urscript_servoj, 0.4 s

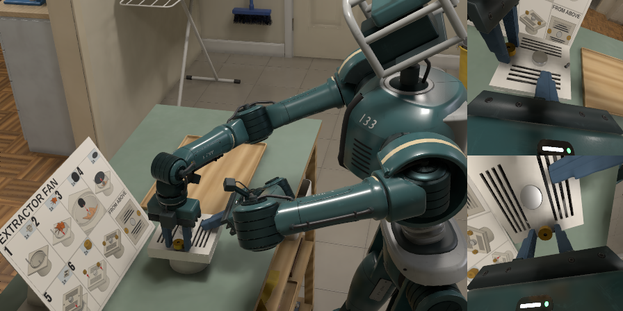R joints 71 -1 -68 58 -118 98 163, 534 21 108, -1 -1 -100, -94 34 0, 36. L joints 85 11 -117 112 -165 78 112, 468 -45 107, 81 -22 -54, -25 -97 2, 0. Torso joints 464. Base. Camera 388 1225 1091, 0 -85 -53, -100 3 -5
servoj([1.2348, -0.0130, -1.1843, 1.0187, -2.0642, 1.7171, 2.8498]) # right
rq_move(171) # right
servoj([1.4831, 0.1862, -2.0415, 1.9542, -2.8875, 1.3610, 1.9555]) # left
rq_move(255) # left
set_torso([0.464])
set_base([0.000, 0.000, 0.0000])

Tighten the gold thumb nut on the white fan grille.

servoj([1.2615, -0.0046, -1.2374, 1.0119, -2.0104, 1.6859, 2.1062]) # right
servoj([1.4716, 0.1847, -2.0498, 1.9373, -2.8658, 1.3387, 1.9482]) # left
